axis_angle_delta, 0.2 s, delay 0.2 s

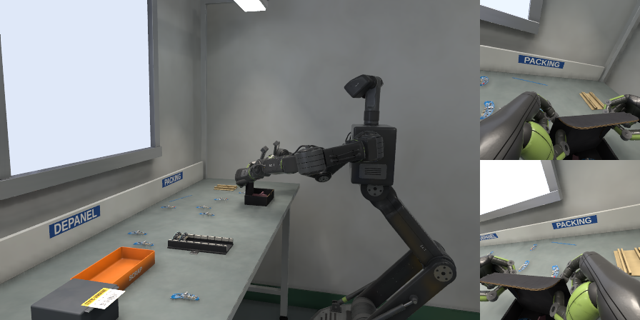R 555 -27 102, 7 81 -59, 100 -4 7, 0, tips 18 36 106, 20 51 107, 7 45 63, -10 43 56, -22 42 51. L 557 84 103, 2 -81 -59, -100 3 -7, 0, tips 18 -38 106, 19 -54 107, 7 -45 63, -10 -43 56, -22 -42 51. Base. Camera 170 1749 444, 24 -96 -14, -97 -25 1

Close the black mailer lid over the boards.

right position: -1.8 -0.1 -1.0; rotation: -0.74 -0.67 -0.09 14.1; thumb: 0.1 1.2 -0.6; index: 0.1 -1.1 -0.7; middle: 0.0 -0.1 0.1; ring: 0.0 0.0 0.0; little: 0.0 0.0 0.0
left position: -1.9 0.1 -0.8; rotation: 0.67 -0.73 0.11 14.3; thumb: 0.1 -1.0 -0.5; index: 0.2 0.9 -0.5; middle: 0.0 0.1 0.1; ring: 0.0 0.0 0.0; little: 0.0 0.0 0.0
